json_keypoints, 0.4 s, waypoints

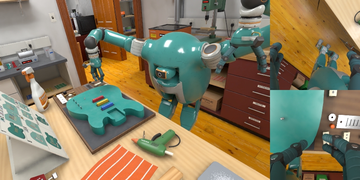R 356 -369 973, -1 -1 -100, -15 -99 2, 29, tips 0 -24 145, 12 23 147, -12 22 147. L 287 380 1134, 0 0 -100, 50 -87 0, 126, tips 0 75 145, 12 -74 147, -12 -74 147. Base. Camera 959 438 1397, -67 -57 -48, -60 79 -11
{"right": {"points": [357.9, -367.1, 1093.5, 359.9, -344.5, 973.1, 352.7, -393.0, 973.9], "thumb": [0.0, -23.5, 145.3], "index": [11.5, 22.7, 147.1], "middle": [-11.5, 22.5, 146.8]}, "left": {"points": [286.7, 379.1, 1254.1, 323.2, 316.3, 1133.8, 250.4, 443.0, 1134.4], "thumb": [0.0, 75.1, 145.4], "index": [11.5, -74.0, 146.6], "middle": [-11.5, -74.0, 146.6]}, "base": [0.0, 0.0, 0.000]}

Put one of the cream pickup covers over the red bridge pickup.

{"right": {"points": [301.8, -446.5, 1079.5, 302.2, -424.2, 959.1, 296.9, -472.9, 960.0], "thumb": [0.0, -23.9, 146.1], "index": [11.5, 22.8, 147.0], "middle": [-11.5, 22.0, 146.8]}, "left": {"points": [286.7, 379.0, 1254.1, 323.2, 316.4, 1133.7, 250.4, 443.1, 1134.5]}, "base": [-0.1, 0.1, 0.000]}
